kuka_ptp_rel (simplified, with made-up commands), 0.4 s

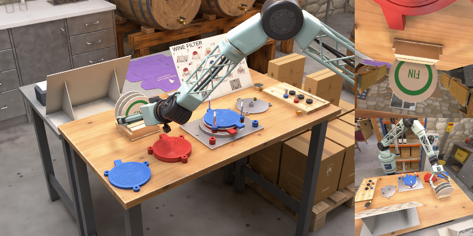R joints -46 53 89 -108 44 139, 942 618 66, 90 -2 -44, 2 100 0, 176. Torso joints 40. Camera -432 1356 899, 72 -49 -48, -57 -82 -2

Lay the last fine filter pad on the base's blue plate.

PTP_REL {A1 0.04, A2 -0.11, A3 0.10, A4 -0.18, A5 -0.19, A6 -0.11}
GRIP(153.0)
